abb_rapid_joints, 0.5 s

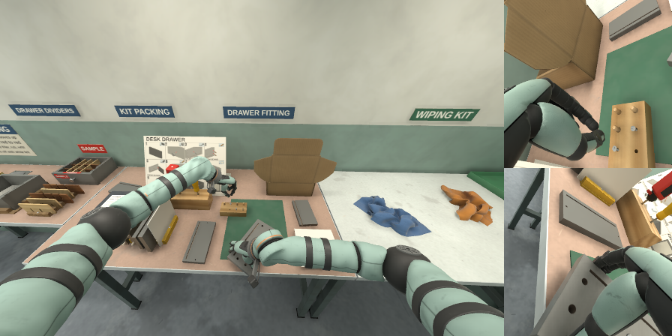R joints 56 29 -74 103 52 -64 55, 405 46 35, 0 0 -100, 61 79 0, 81, tips 12 -16 101, 19 93 102, 4 93 104. L joints 67 33 -53 57 99 -64 -7, 634 116 118, -1 0 -100, -63 78 1, 0, tips 14 -33 102, 14 -46 103, 5 -36 61. Torso joints 290. Base. Camera 126 4 631, 81 3 -59, 3 -100 0
T_ROB_R: MoveAbsJ [56.3,29.0,-74.2,102.6,51.8,-64.2,55.4], vmax, fine, tool0;
T_ROB_R: g_MoveTo 80.6;
T_ROB_R: Set_thumb [11.7,-15.9,100.7];
T_ROB_R: Set_index [19.2,93.0,102.2];
T_ROB_R: Set_middle [4.3,92.9,103.5];
T_ROB_L: MoveAbsJ [67.3,33.3,-53.1,56.7,99.1,-63.6,-7.1], vmax, fine, tool0;
T_ROB_L: g_MoveTo 0.0;
T_ROB_L: Set_thumb [13.6,-32.8,102.2];
T_ROB_L: Set_index [13.9,-46.4,102.8];
T_ROB_L: Set_middle [5.3,-36.5,61.2];
Set_torso [289.7];
Set_base [0.0,0.0,0.0];

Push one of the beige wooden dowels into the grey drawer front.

T_ROB_R: MoveAbsJ [61.4,35.0,-79.4,101.9,66.2,-49.3,26.7], vmax, fine, tool0;
T_ROB_R: Set_thumb [10.7,3.1,104.8];
T_ROB_R: Set_index [18.3,74.7,107.0];
T_ROB_R: Set_middle [3.7,80.8,105.3];
T_ROB_L: MoveAbsJ [66.3,22.3,-51.9,44.6,100.6,-61.8,-23.3], vmax, fine, tool0;
T_ROB_L: g_MoveTo 10.9;
T_ROB_L: Set_thumb [12.5,-22.7,104.1];
T_ROB_L: Set_index [12.6,-56.0,105.6];
T_ROB_L: Set_middle [4.9,-36.5,62.0];
Set_base [-0.1,0.0,0.0];
